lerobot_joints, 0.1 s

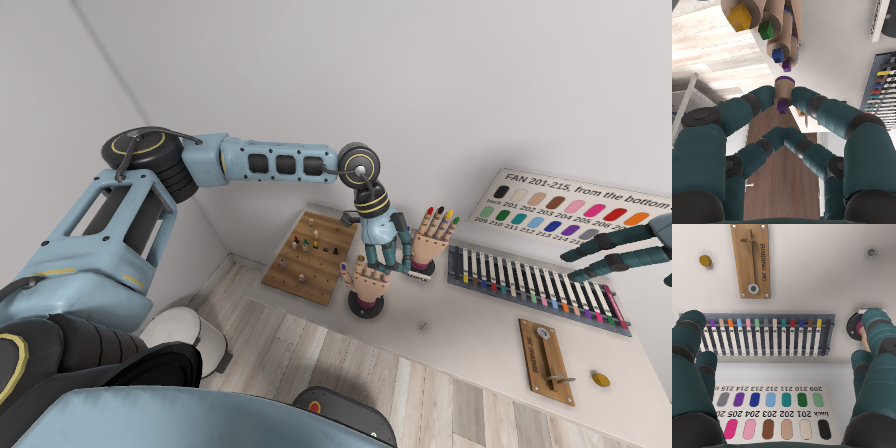R joints 113 72 -93 109 103 -106 -51, 419 -329 316, 0 0 -100, 0 100 0, 112, tips 19 -66 131, 19 66 131, -19 66 131, -19 -66 131. L joints 94 36 -94 107 -65 63 49, 394 -13 219, -19 -49 -85, 96 -29 -5, 7, tips 19 11 129, 19 -12 131, -19 -4 130, -19 5 130. Torso joints 718. Base. Camera 128 25 616, 63 22 -75, 33 -94 0
{"right_j1.pos": 113.1, "right_j2.pos": 72.3, "right_j3.pos": -92.6, "right_j4.pos": 109.3, "right_j5.pos": 103.2, "right_j6.pos": -105.8, "right_j7.pos": -51.3, "right_grip.pos": 100, "right_thumb_x.pos": 18.6, "right_thumb_y.pos": -65.9, "right_thumb_z.pos": 131.1, "right_index_x.pos": 18.6, "right_index_y.pos": 65.7, "right_index_z.pos": 131.2, "right_middle_x.pos": -18.6, "right_middle_y.pos": 65.7, "right_middle_z.pos": 131.2, "right_ring_x.pos": -18.6, "right_ring_y.pos": -65.7, "right_ring_z.pos": 131.2, "left_j1.pos": 94.1, "left_j2.pos": 36.0, "left_j3.pos": -94.4, "left_j4.pos": 107.2, "left_j5.pos": -65.0, "left_j6.pos": 63.5, "left_j7.pos": 49.2, "left_grip.pos": 6, "left_thumb_x.pos": 18.6, "left_thumb_y.pos": 11.2, "left_thumb_z.pos": 129.2, "left_index_x.pos": 18.6, "left_index_y.pos": -12.1, "left_index_z.pos": 130.9, "left_middle_x.pos": -18.6, "left_middle_y.pos": -3.7, "left_middle_z.pos": 130.0, "left_ring_x.pos": -18.6, "left_ring_y.pos": 5.0, "left_ring_z.pos": 129.8, "t1.pos": 718.4, "forward.pos": 0.0, "left.pos": 0.0, "turn_left.pos": 0.0}

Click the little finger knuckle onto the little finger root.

{"right_j1.pos": 113.0, "right_j2.pos": 72.3, "right_j3.pos": -92.6, "right_j4.pos": 109.2, "right_j5.pos": 103.2, "right_j6.pos": -105.8, "right_j7.pos": -51.4, "right_grip.pos": 100, "right_thumb_x.pos": 18.6, "right_thumb_y.pos": -65.8, "right_thumb_z.pos": 131.2, "right_index_x.pos": 18.6, "right_index_y.pos": 65.7, "right_index_z.pos": 131.2, "right_middle_x.pos": -18.6, "right_middle_y.pos": 65.7, "right_middle_z.pos": 131.2, "right_ring_x.pos": -18.6, "right_ring_y.pos": -65.7, "right_ring_z.pos": 131.2, "left_j1.pos": 95.3, "left_j2.pos": 32.7, "left_j3.pos": -95.5, "left_j4.pos": 105.0, "left_j5.pos": -65.7, "left_j6.pos": 66.5, "left_j7.pos": 49.4, "left_grip.pos": 0, "left_thumb_x.pos": 18.6, "left_thumb_y.pos": -21.9, "left_thumb_z.pos": 105.5, "left_index_x.pos": 18.6, "left_index_y.pos": 36.8, "left_index_z.pos": 82.9, "left_middle_x.pos": -18.6, "left_middle_y.pos": 40.2, "left_middle_z.pos": 82.6, "left_ring_x.pos": -18.6, "left_ring_y.pos": -38.2, "left_ring_z.pos": 83.9, "t1.pos": 718.4, "forward.pos": -0.1, "left.pos": 0.0, "turn_left.pos": 0.0}
